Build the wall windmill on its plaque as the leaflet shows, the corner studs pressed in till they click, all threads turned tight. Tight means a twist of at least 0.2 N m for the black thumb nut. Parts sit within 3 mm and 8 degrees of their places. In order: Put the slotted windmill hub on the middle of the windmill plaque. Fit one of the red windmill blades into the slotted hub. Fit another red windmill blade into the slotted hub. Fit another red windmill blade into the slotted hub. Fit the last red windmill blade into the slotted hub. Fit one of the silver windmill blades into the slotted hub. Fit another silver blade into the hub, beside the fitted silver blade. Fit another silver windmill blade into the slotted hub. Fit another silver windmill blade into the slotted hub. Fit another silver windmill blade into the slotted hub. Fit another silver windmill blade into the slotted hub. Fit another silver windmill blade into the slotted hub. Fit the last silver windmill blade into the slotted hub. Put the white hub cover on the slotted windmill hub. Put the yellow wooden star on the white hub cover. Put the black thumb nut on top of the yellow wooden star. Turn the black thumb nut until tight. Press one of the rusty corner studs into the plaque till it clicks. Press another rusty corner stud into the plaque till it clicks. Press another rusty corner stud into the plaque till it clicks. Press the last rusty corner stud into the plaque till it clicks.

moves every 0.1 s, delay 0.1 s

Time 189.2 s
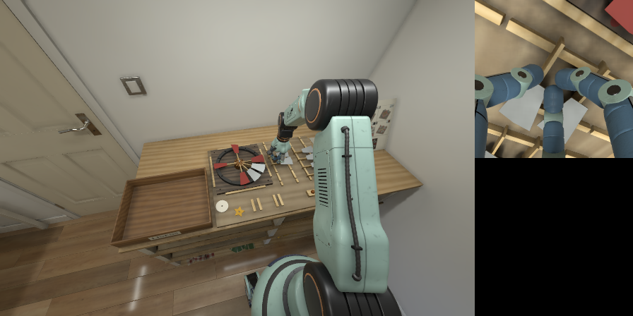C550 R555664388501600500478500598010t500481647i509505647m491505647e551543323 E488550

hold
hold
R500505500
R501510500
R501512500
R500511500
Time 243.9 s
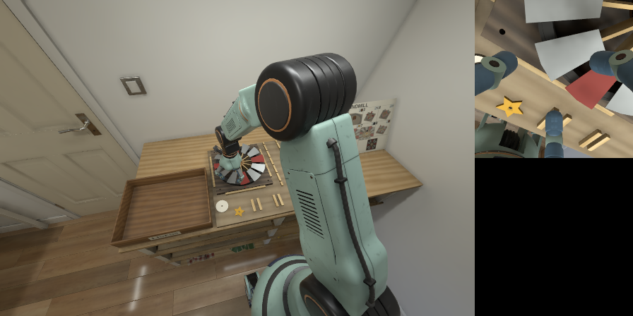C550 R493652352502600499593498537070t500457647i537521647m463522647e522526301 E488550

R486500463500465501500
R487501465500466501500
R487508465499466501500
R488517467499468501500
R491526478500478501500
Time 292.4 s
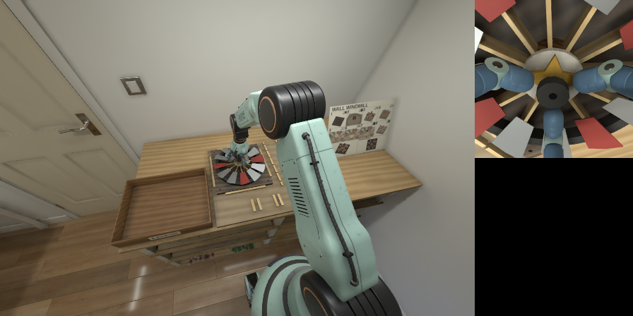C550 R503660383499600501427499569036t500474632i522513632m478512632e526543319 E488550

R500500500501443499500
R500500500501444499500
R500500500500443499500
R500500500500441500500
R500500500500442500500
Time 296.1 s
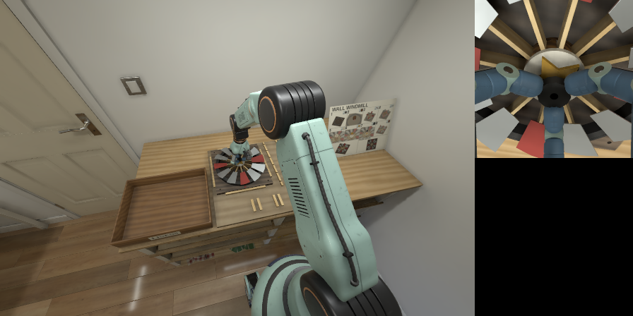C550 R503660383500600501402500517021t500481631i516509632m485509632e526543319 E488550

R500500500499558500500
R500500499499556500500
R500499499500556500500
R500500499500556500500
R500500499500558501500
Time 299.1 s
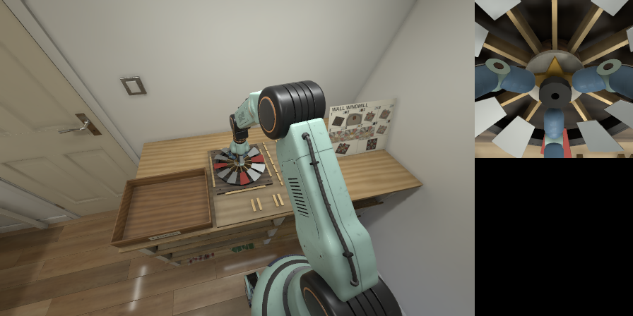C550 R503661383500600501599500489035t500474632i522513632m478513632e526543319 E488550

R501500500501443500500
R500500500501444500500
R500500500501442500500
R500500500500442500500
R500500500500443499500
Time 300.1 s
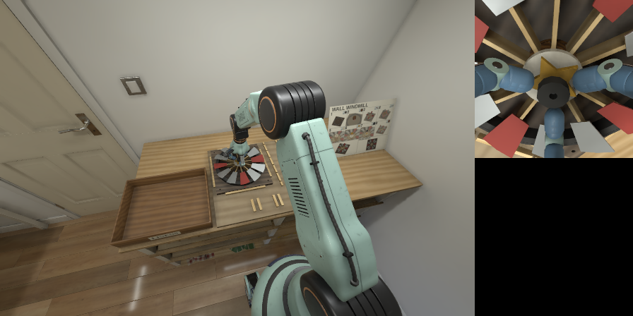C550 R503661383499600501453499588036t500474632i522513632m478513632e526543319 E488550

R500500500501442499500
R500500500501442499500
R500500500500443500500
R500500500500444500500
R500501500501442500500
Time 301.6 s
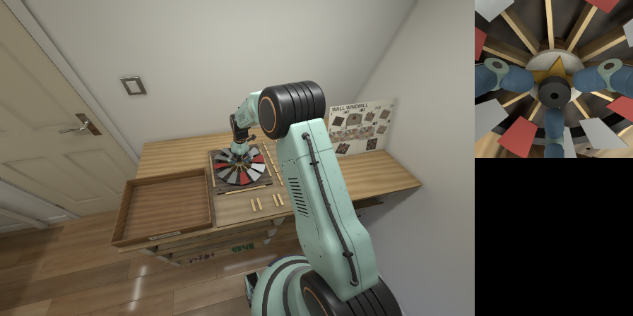C550 R503661383500600501517501401036t500474632i522513632m478513632e526543319 E488550

hold
hold
Rt500506500i496498500m504497500
hold
Ri496498500
Rt500503500i496498500m504498500
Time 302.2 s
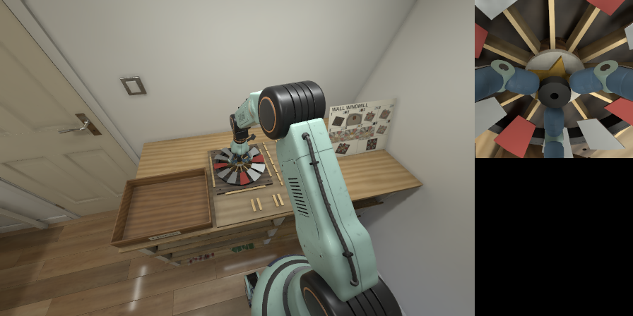C550 R503661383500600501518501402028t500479632i519511633m481511632e526543319 E488550

Ri496498500m504498500
Rt500503500i496498500m504498500
Rt500501500i500500499m499500500
Rt500501499i496497497m504498497
Rt500504497i492495494m508495494
Rt500507496i488493493m512493493
R500500500500506500500t500506496i489494493
R500500500500517500500m510495494
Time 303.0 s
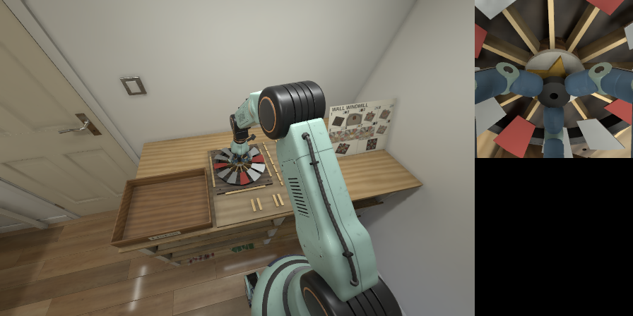C550 R503661383500600501518501402021t500482632i516509632m484509632e526543319 E488550

R500500500500531500500
R500500500500545501500
R500500501500554501500m509494494
R500500501500556501500
R501500500499557500500
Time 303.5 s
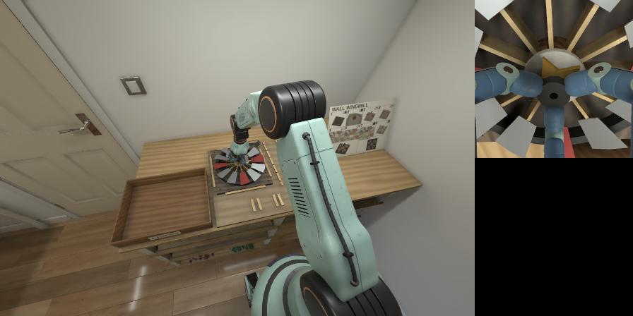C550 R503661383499600502445501417021t500482631i516509632m484509632e526543319 E488550

R501500500499557500500
R501500500499558501500
R501500500500556501500
R501500500500556501500
R501500499499556501500
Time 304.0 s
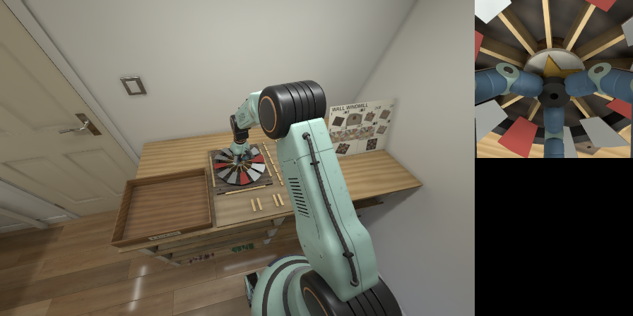C550 R503661383500600502400500508021t500482631i516509632m484509632e526543319 E488550

R501500499499557501500
R500499499499557500500
R500499499500556500500
R500500499500556501500
R500500499500557501500
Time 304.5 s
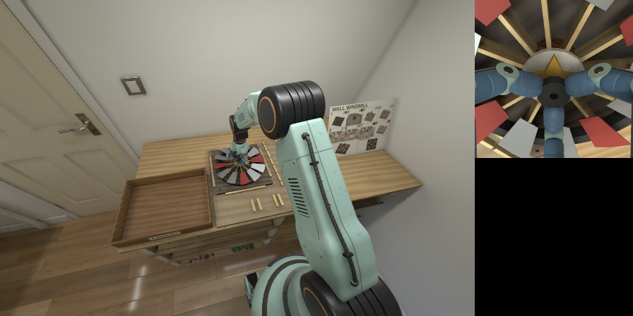C550 R503661383501600502449499586021t500482631i516509632m484509632e525543319 E488550

R500500499500556501500
R500500499500558501500
R500499499500556501500
R499499499500557501500
R499500499500556501500
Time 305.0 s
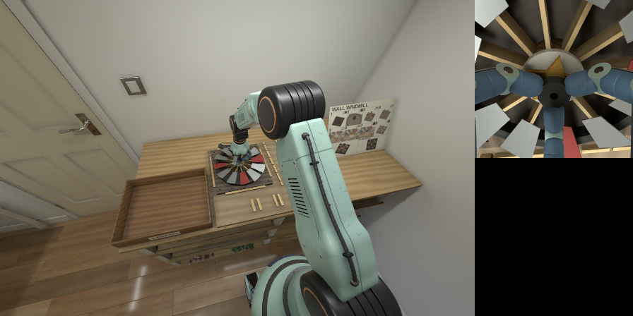C550 R503661383501600501552498586021t500482631i516509632m484509632e525543319 E488550

R499500499500556501500
R499499500499557501500
R499499500499557501500
R499500500500556500500
R499500500500557500500
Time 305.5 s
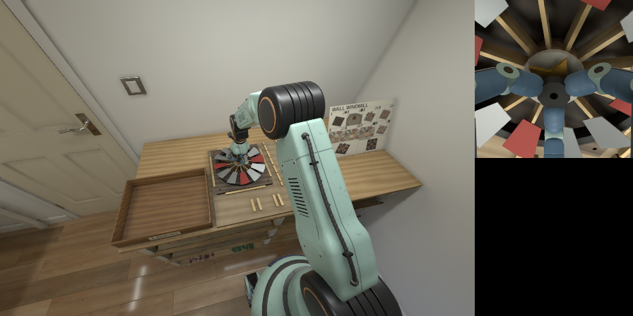C550 R503661383500600500600500497021t500482631i516509632m484509632e526543319 E488550

R499499500500557501500
R499499500500550501500
R499500500500538500500
R500500500500523500500
R500499500500510500500
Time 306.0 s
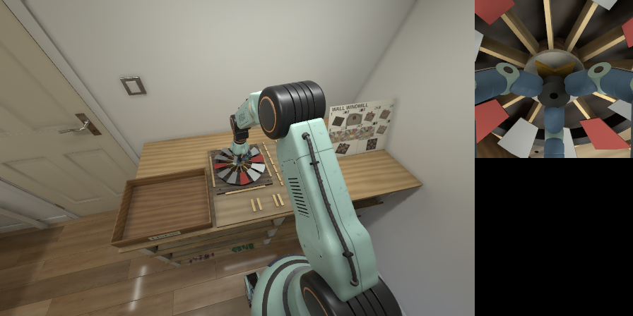C550 R503661383499600501556501417021t500481631i516509632m484509632e526543319 E488550

R500499500500503500500
hold
hold
hold
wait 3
R500499501500499500500t500503498i495497497m505497497
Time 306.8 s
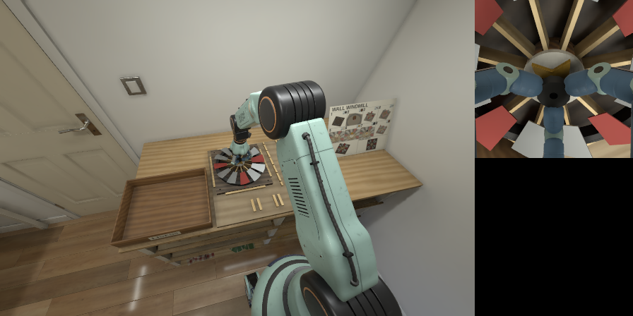C550 R503661383499600501548501412021t500481631i516509632m484509632e526543319 E488550

R500499501500497500500t500501500i499500500m501500500
R500499500500490500500t500498500i502501500m498501500
R500499500500480499500t500495500i504502500m497502500
R500500500500465499500t500493500i506502500m495503500
R500500500500453500500i506503499
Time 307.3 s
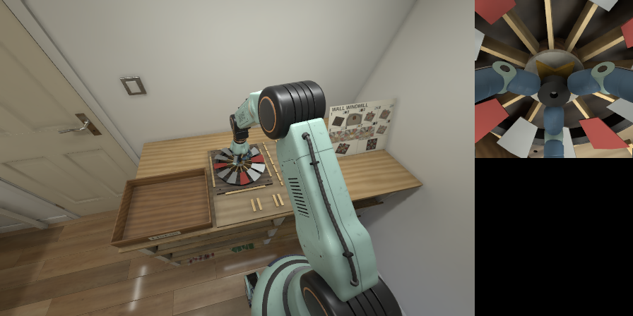C550 R503661383500600501573500432029t500477632i520511632m481511632e526543319 E488550

R500500500500447500500t500498501i503502500
R500500500501445500500
R500500500501445500500
R500500500500444500500
R500500500500445499500
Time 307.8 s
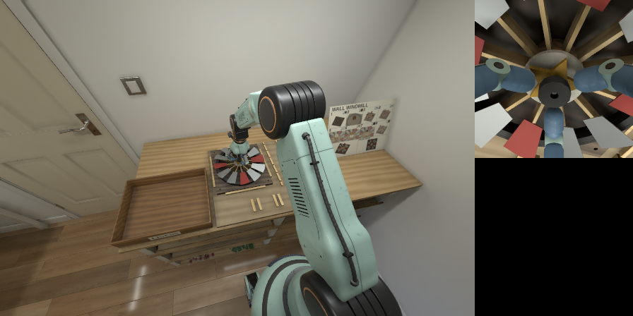C550 R503661383500600501596500527036t500475633i523513632m478513633e526543319 E488550

R500500500501445499500
R500500500501445500500
R500500500500444500500
R500500500500444500500
R500500500500445500500
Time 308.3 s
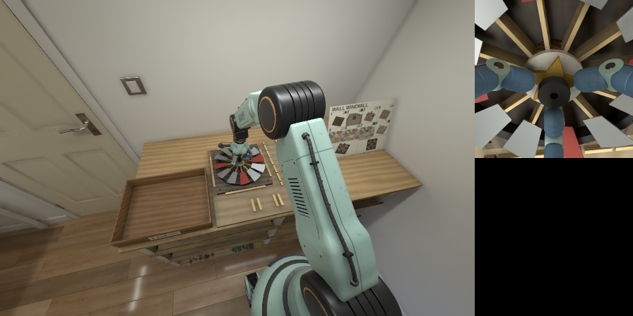C550 R503661383500600501535499594036t500475633i523513632m478513633e526543319 E488550

R500500500500444499500
R500500500500444499500
R500500500500444500500
R500500500500445500500
R500500500501444500500
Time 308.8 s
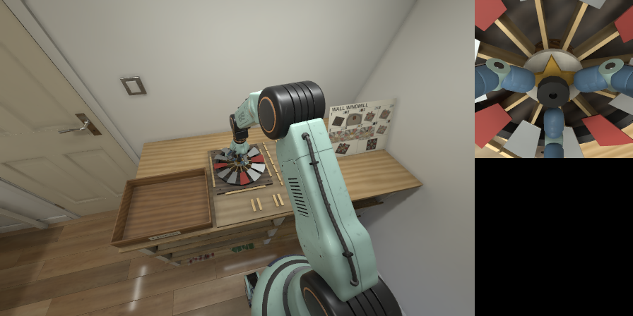C550 R503661383500600500437500577036t500475633i523513632m478513633e526543319 E488550

R500500500501444500500
R500500500500445499500
R500500500500445499500
R500500500500445500500
R500500500500449500500
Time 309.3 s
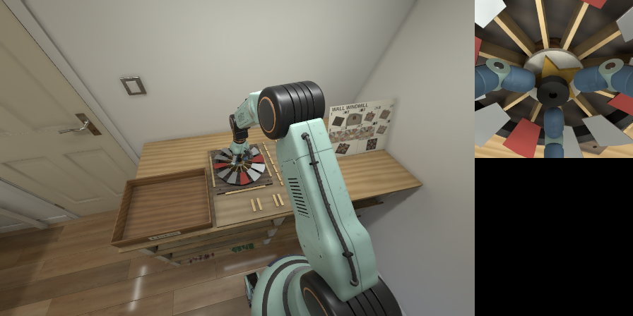C550 R503661383500600501401500483036t500475633i523513632m478513633e525543319 E488550

R500500500500460500500
R500500500501473500500
R500500501501487500500
hold
hold
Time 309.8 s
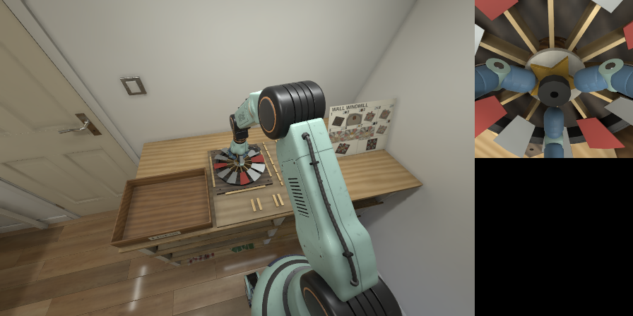C550 R503661383500600501424501435036t500475633i523513632m478513633e526543319 E488550

hold
hold
R500501500
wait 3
Rt500506500i496498500m504498500
hold
Rt500506500i496498500m504498500
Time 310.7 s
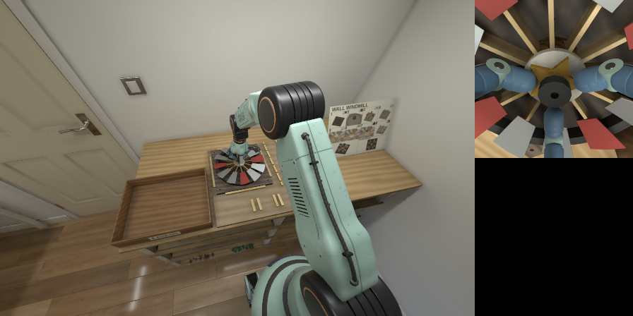C550 R503661383500600501424501435034t500476633i522513632m479512633e526543319 E488550

Ri496497500m504497500
Rt500498500i496497500m504497500
R500500499i500499500m504497500
Rt500502498i497498498m503498498
Rt500509495i489494493m510495493
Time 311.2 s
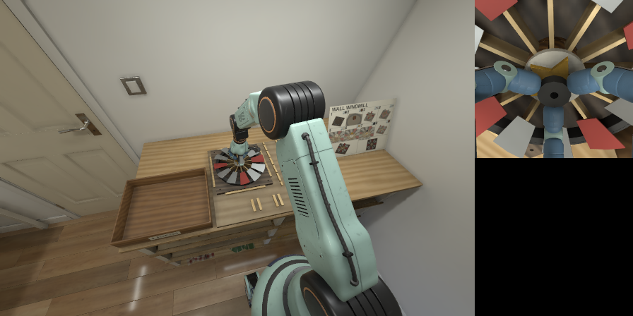C550 R503661383500600501424501435024t500479633i518510633m484509633e526543319 E488550

Ri488494492m511494492
Rt500509495i487493491m513493491
R500500500500504500500t500509495i487492491m513493490
R500500500500511500500
R501499500500524500500
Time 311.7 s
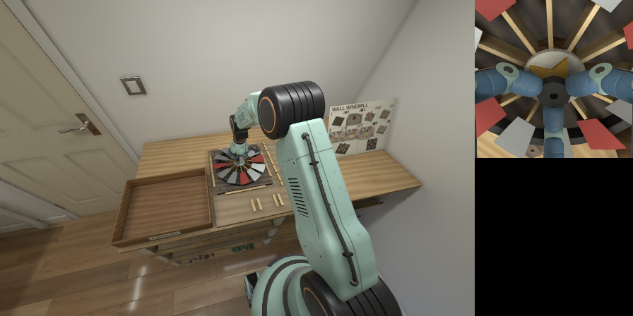C550 R503661383500600501421501439021t500481632i516510632m485509632e525543319 E488550

R501499500500540500500
R501500500500550500500t500510494i486492490m513491490
R501499500500555500500t500511493i484491488m515490488
R501499500500557500500t500512492i483490487m517489486
R501499500500559501500t500513492i482489486
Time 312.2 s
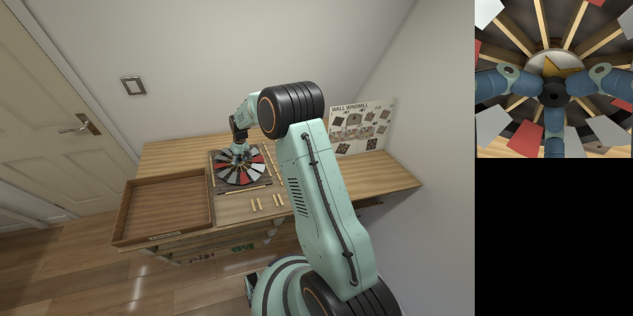C550 R503661383501600502400501507020t500482632i516510632m485509632e525543319 E488550

R501499499500558501500m517488486
R501499499500559500500
R501499499500557500500
R501499499501557501500
R501499499501557500500
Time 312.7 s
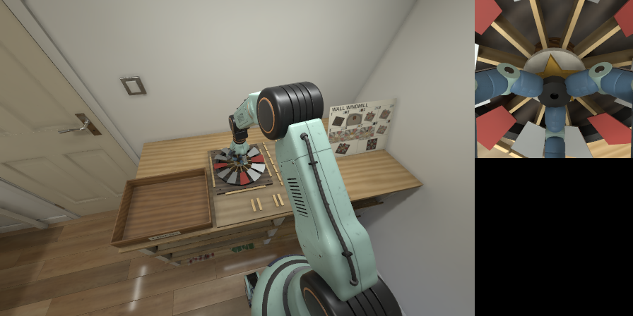C550 R504661383502600500471500596020t500482631i516509631m486509632e525543319 E488550

R500499499501558500500
R500499499501557500500
R500499499501555501500t500511493i482493488m513488488
R500499499500545500500t500508495i485495492m509489492
R500499499500533500500t500509495i484495491m509488491
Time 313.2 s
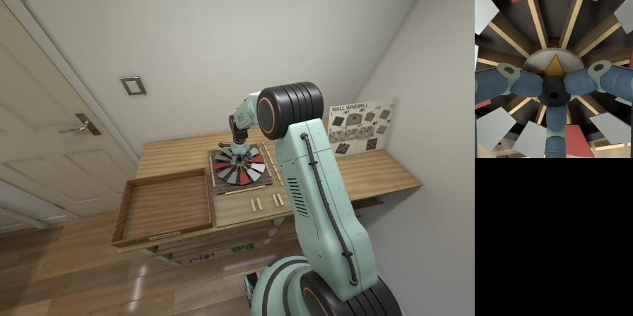C550 R504661383502600500561499579019t500482631i517508631m488510632e525543319 E488550

R499499500500519500500t500511493i482494488m511487489
R499499500500508500500t500513492i480493487m512485487
Rt500513491i480493486m513484486
hold
Ri480494486
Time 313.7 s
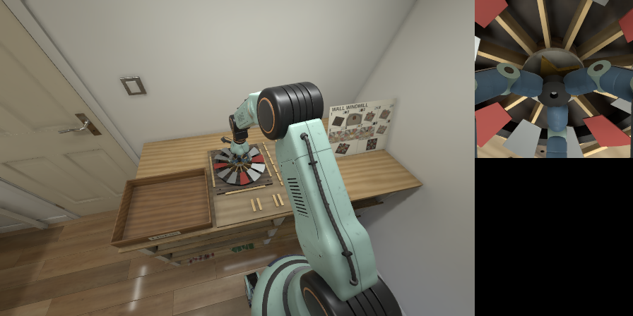C550 R504661383502600500583499556019t500482631i517507631m488511632e525544319 E488550

R500499500501503500500
R500499500501508500500
R500499500500511500500i479494486m512483486
R499499500500512500500
R499499500500512500500
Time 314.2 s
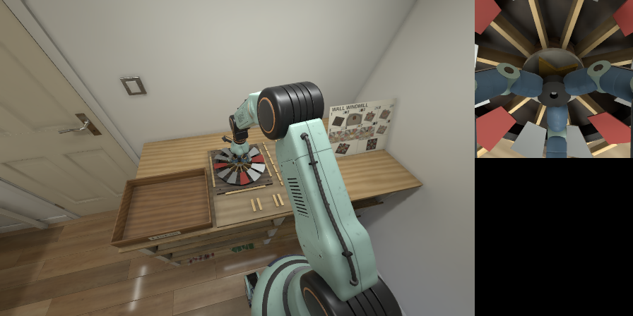C550 R504661383502600500589499546019t500482631i517508631m488511632e525544319 E488550

R500499499500513500500
R500499499500513500500
R499499500500512500500i480494486m512482486
R499499500500512500500
R499499500500512500500
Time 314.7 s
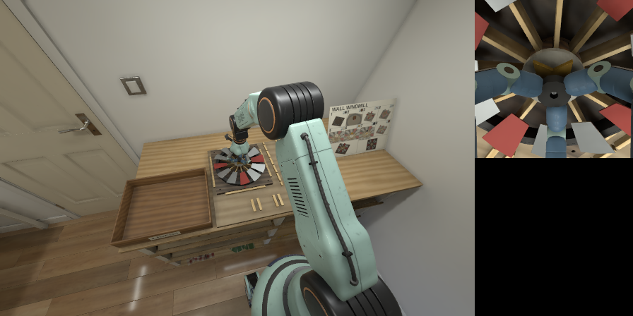C550 R504661383501600500596499526019t500482631i517508631m487510632e525544319 E488550

R499499500500512500500
R500498500500513500500i478495486m514489487
R500498500500513500500
R500498500500513500500
R500498500500510500500
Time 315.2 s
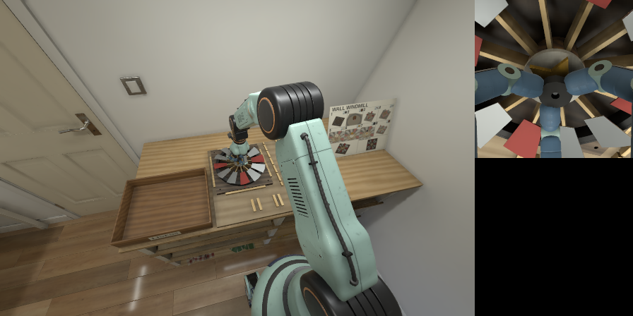C550 R503661383501600500600499505019t500483631i517508631m485505631e525544319 E488550

hold
hold
hold
Rm515490488
R501499500500504500500
R501499500500509500500
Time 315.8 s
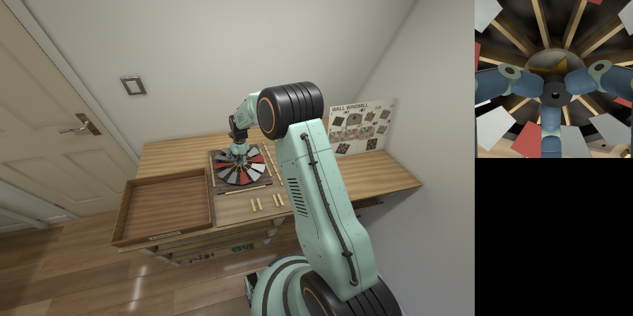C550 R503661383501600500600499499019t500483631i518508632m485505631e525544319 E488550

R501499500499512500500
R501499500499513500500
R501499501500513500500i476497485
R501499501500513500500
R501499500500513500500
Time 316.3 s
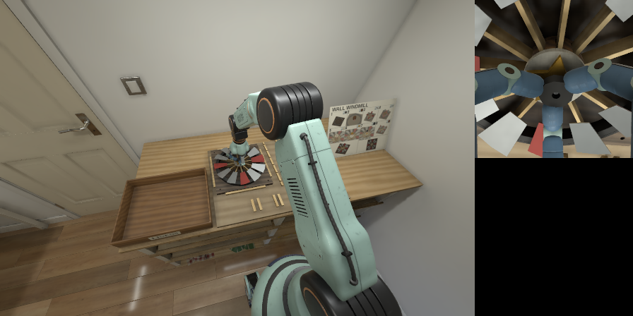C550 R503661383502600499598498479019t500482631i518507632m486507632e525544319 E488550

R501499500500513500500
R501499500500510500500
R501499499500506500500i476500485m515486486
hold
hold
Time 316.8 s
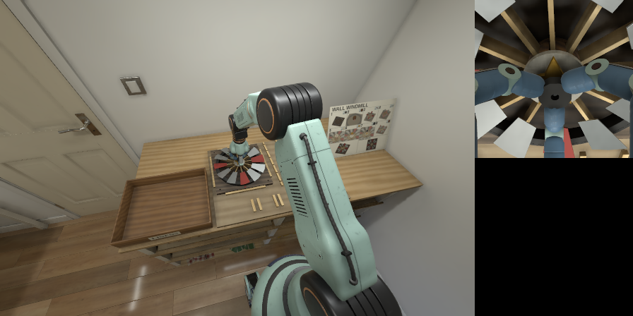C550 R503661383502600499594498465019t500483631i517505631m486509632e525544320 E488550

Rt500509494i481498489m513490490
Rt500503498i493499497m505496497
Rt500499500i501500500m499500500
R501498499t500497500i502502500m497501500
Rt500495500i503504500m496502500
R500500499t500493500i504506500m492503500
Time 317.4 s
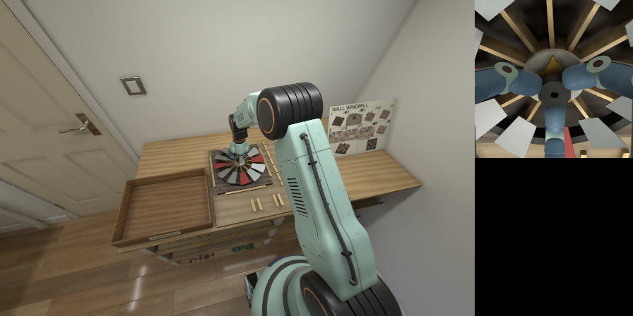C550 R503661383502600499593498464024t500480632i520505632m484510632e525544319 E488550

Ri504507500m494503500
Ri501505500m496501500
Rt500500501i500503501
Ri499501501
hold
R500498500
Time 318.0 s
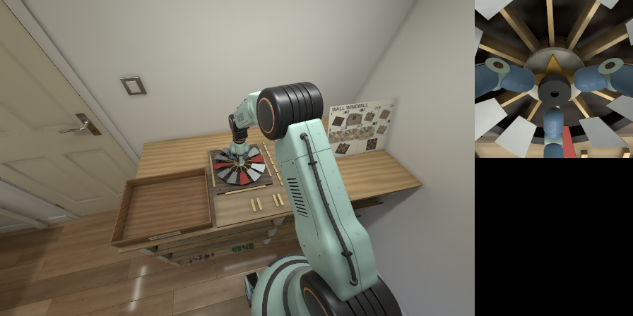C550 R503661383502600499593498464036t500474633i523513633m477513632e525544319 E488550

R500496500
R500493500
R501489500500499500500
R505482498500496500500
R513477494500490501500
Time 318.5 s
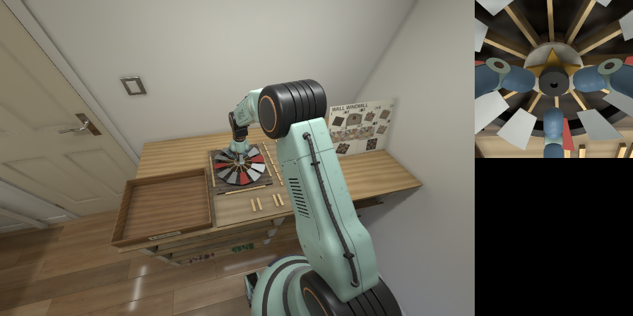C550 R504657382502600499594498465036t500475633i523513633m477513632e526542318 E488550

R529482487500475501500
R545491480500462500500
R552498477500456500500
R553500476499454500500
R553500476499454500500
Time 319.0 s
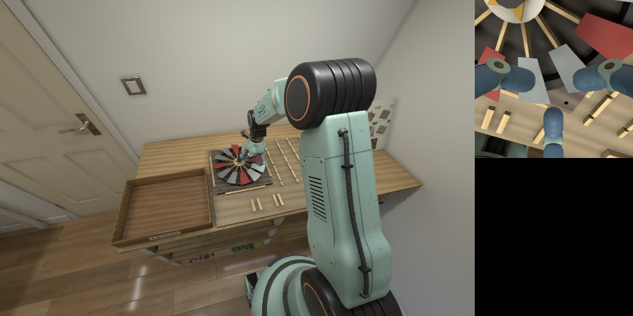C550 R524651373501600500597499524036t500475633i523513633m477513632e535531311 E488550

R552500476500454500500
R553500476500453500500
R553500476499453499500
R554500476499453499500
R553500476500454499500
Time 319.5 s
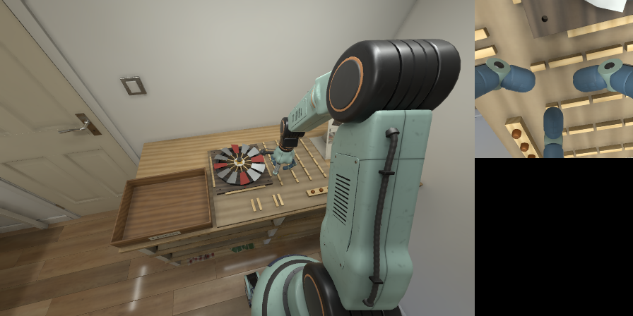C550 R556651358501600500536500593036t500475633i523513633m477513632e551522302 E488550

R553500476500454500500
R552500477499454499500
R553501477500453499500
R550505478500456499500
R543520481499463499500
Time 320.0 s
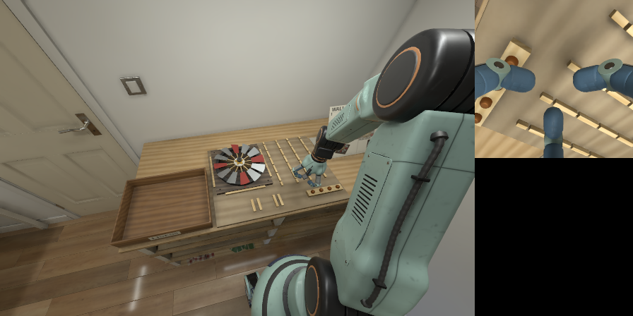C550 R581651347500600501461499592036t500475633i523513633m477513632e561519298 E488550

R531534486499472499500
R516534494500485499500
R505523498500495499500
R500512499
hold
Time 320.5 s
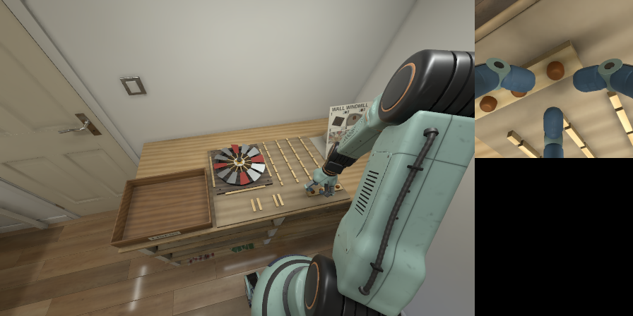C550 R593665341501600500432501574036t500475633i523513633m477513632e571526304 E488550

hold
hold
R500507501t500502499i497499499m503499499
R500513501t500507497i491495495m509495496
R500515500t500503499i496498498m504498499
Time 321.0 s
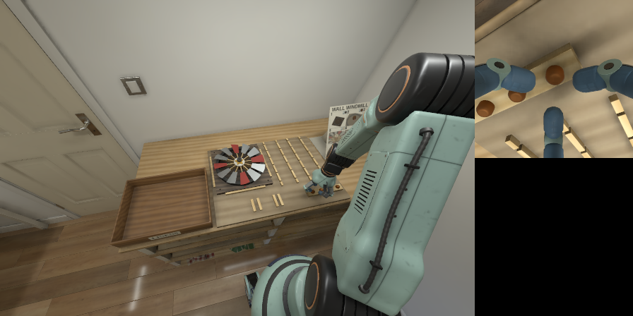C550 R593668342501600500432501574030t500477632i520511632m480511631e572528306 E488550

R500513500t500507496i490494494m510495494
R500507500t500498502i503502503m497502503
Rm496502503
hold
hold
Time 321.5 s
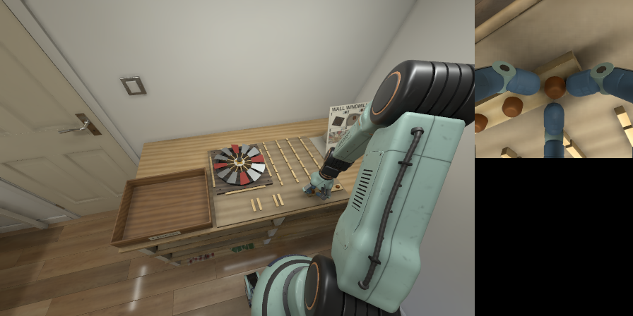C550 R593671342501600500432501574028t500478633i519511632m481511632e573531308 E488550

Rt500506500i496497500m504498500
Ri496497500
Rt500506500i496497500
Rt500504500i495498500m504497500
Rt500503500i495498500m504498500
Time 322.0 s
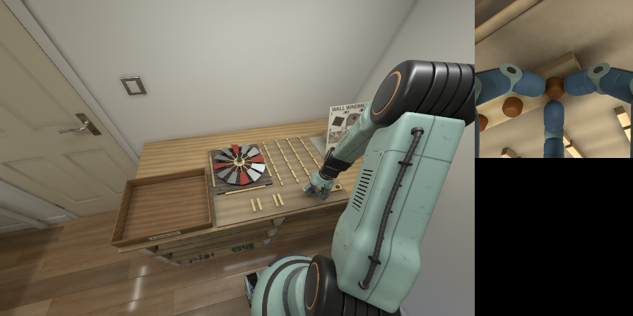C550 R592671342501600500432501574019t500484633i516509633m485509632e573531308 E488550

Rt500504500i495498500m504498500
Rt500499500i500499500m504498500
R500501500t500501499i498498498m502499499
Rt500503497i495497496m504497496
hold
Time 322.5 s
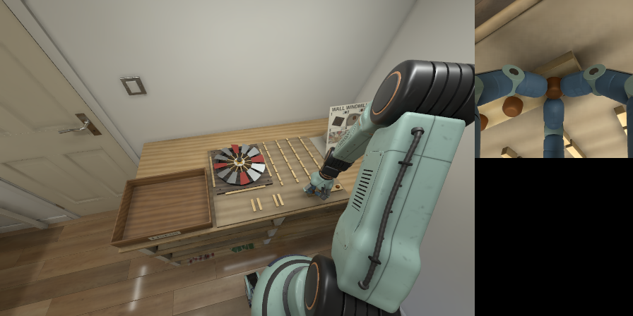C550 R593671342501600500432501574013t500485633i513507633m488507633e573531308 E488550

Rm504498497
R500499500t500502499i496498498m503499499
R500499500m503498498
R500497500
R500495500
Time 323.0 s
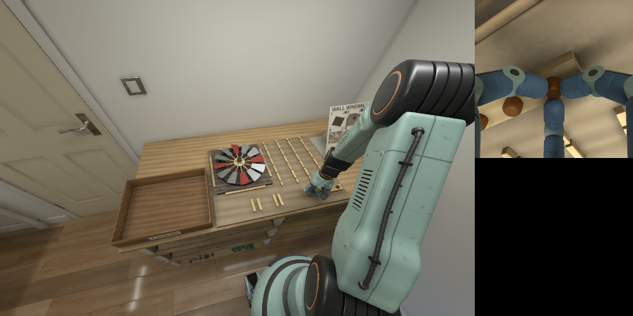C550 R592671342501600500432501574012t500486632i512507632m488507632e573530308 E488550

R500492500
R500489500
R500481500
R498473501
R489463506500502500500
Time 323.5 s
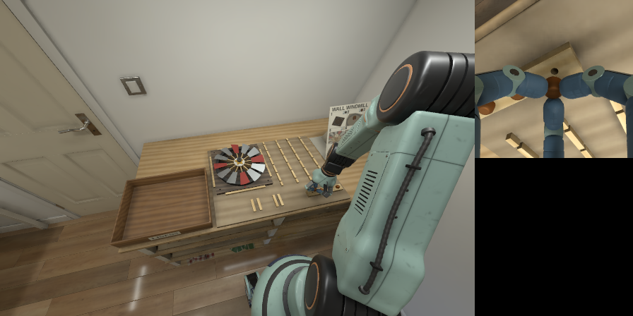C550 R592664342501600500432501574012t500486633i512507632m488507632e571527304 E488550

R477460512500505500500
R462472519500507500500
R452489524500508501500t500503498i496497498
R447498527501509501500i496497497m504497497
R447500528501510501500t500504498
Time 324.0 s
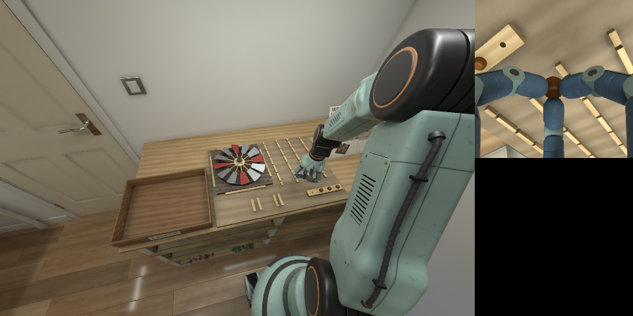C550 R574650351501600501441500581012t500486633i512507633m488507632e560519298 E488550

R446501527501510502500
R447501527501509502500
R446500528501509502500t500504497
R445501528501510502500
R447501527502510501500
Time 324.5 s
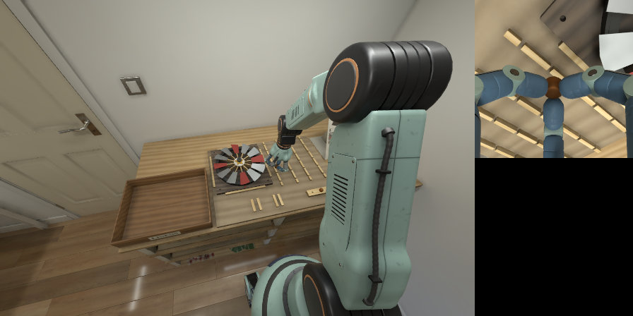C550 R542650368500600502459498591012t500486633i512507632m488507632e545525306 E488550

R446500527502509501500
R446500527501509502500
R447501527501509502500
R447501528501509502500
R447500527501510502500
